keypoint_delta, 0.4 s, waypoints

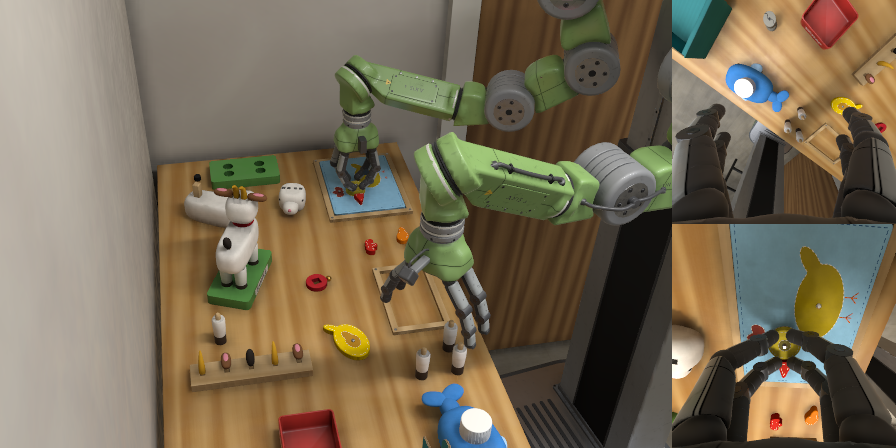R 46 1073 1528, 0 100 0, 96 0 26, 7, tips 18 -12 146, 18 10 147, -18 11 147, -18 -10 147. L 147 865 898, 1 100 0, -77 1 64, 126, tips 18 74 147, 18 -74 147, -18 -74 147, -18 74 147. Base. Camera 1115, 0 62 79, 100 0 0

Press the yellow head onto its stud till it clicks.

R502515499505500502493500499t500508500i500494499m500493499r500506499 L500500499500500502499501500 B500500500
